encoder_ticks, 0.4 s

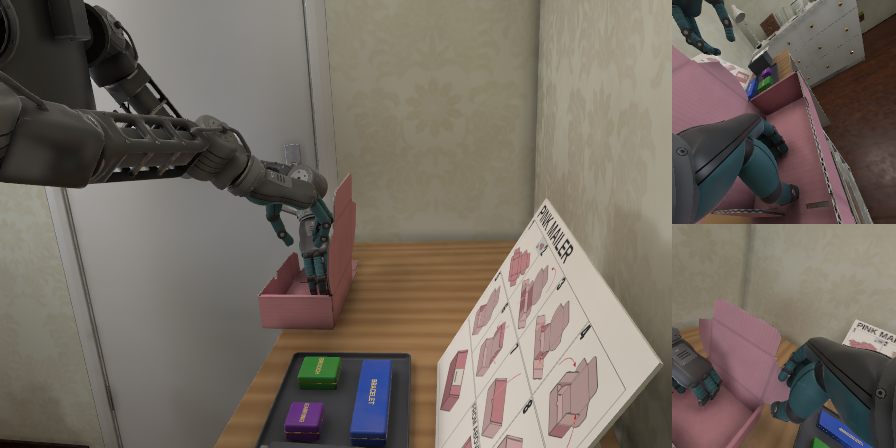R joints 53 58 -85 125 17 -52 89, 469 -111 1011, 9 31 -95, 99 7 12, 31, tips 15 24 124, 21 70 125, 4 70 125, -13 70 122. L joints 20 25 -41 83 63 -61 -62, 472 87 838, 5 0 -100, -11 99 -1, 50, tips 13 -15 124, 21 -79 125, 4 -80 125, -12 -80 122. Torso joints 658. Base. Camera 535 -976 1283, -1 96 -28, 100 -1 -7
2656,2703,1079,3470,2241,1456,3056,31,15,24,124,21,70,125,4,70,125,-13,70,122,2276,2331,1582,2991,2764,1359,1343,50,13,-15,124,21,-79,125,4,-80,125,-12,-80,122,658,0,0,2048

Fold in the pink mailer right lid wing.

2667,2661,1118,3449,2248,1343,3174,31,15,24,124,21,69,125,4,69,125,-13,70,122,2268,2328,1581,2973,2772,1372,1320,50,12,-16,124,21,-83,126,4,-79,125,-12,-80,122,657,0,0,2048
